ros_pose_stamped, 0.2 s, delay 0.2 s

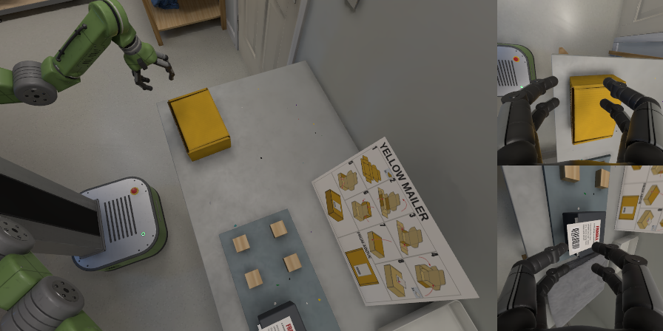R 526 -671 167, 64 2 -77, 77 3 64, 33, tips 19 -25 146, 18 25 146, -18 25 147, -18 -25 147. L 515 208 165, 21 2 -98, 98 7 21, 64, tips 18 40 146, 18 -40 146, -18 -40 147, -18 40 146. Base. Camera 586 -469 885, 15 34 -93, 94 -34 3
right_pose: {position: {x: 0.5260, y: -0.6711, z: 0.1674}, orientation: {x: 0.652, y: 0.677, z: 0.245, w: 0.238}}
right_gripper: {position: 0.0335}
right_thumb: {thumb_x: 0.0187, thumb_y: -0.0248, thumb_z: 0.1464}
right_index: {index_x: 0.0184, index_y: 0.0247, index_z: 0.1463}
right_middle: {middle_x: -0.0184, middle_y: 0.0252, middle_z: 0.1467}
right_ring: {ring_x: -0.0184, ring_y: -0.0249, ring_z: 0.1466}
left_pose: {position: {x: 0.5148, y: 0.2076, z: 0.1646}, orientation: {x: 0.679, y: 0.726, z: 0.078, w: 0.072}}
left_gripper: {position: 0.0641}
left_thumb: {thumb_x: 0.0184, thumb_y: 0.0404, thumb_z: 0.1463}
left_index: {index_x: 0.0184, index_y: -0.0397, index_z: 0.1465}
left_middle: {middle_x: -0.0184, middle_y: -0.0403, middle_z: 0.1466}
left_ring: {ring_x: -0.0184, ring_y: 0.0400, ring_z: 0.1463}
base: {forward: 0.0000, left: 0.0000, turn_left: 0.000}

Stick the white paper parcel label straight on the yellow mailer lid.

right_pose: {position: {x: 0.5255, y: -0.6692, z: 0.1389}, orientation: {x: 0.623, y: 0.647, z: 0.316, w: 0.307}}
right_thumb: {thumb_x: 0.0187, thumb_y: -0.0249, thumb_z: 0.1463}
right_index: {index_x: 0.0184, index_y: 0.0248, index_z: 0.1463}
right_middle: {middle_x: -0.0184, middle_y: 0.0253, middle_z: 0.1466}
right_ring: {ring_x: -0.0184, ring_y: -0.0250, ring_z: 0.1466}
left_pose: {position: {x: 0.5148, y: 0.2074, z: 0.1646}, orientation: {x: 0.679, y: 0.726, z: 0.078, w: 0.073}}
left_gripper: {position: 0.0638}
left_thumb: {thumb_x: 0.0181, thumb_y: 0.0395, thumb_z: 0.1466}
left_index: {index_x: 0.0184, index_y: -0.0398, index_z: 0.1464}
left_middle: {middle_x: -0.0184, middle_y: -0.0399, middle_z: 0.1462}
left_ring: {ring_x: -0.0184, ring_y: 0.0401, ring_z: 0.1462}
base: {forward: 0.0001, left: 0.0001, turn_left: 0.000}
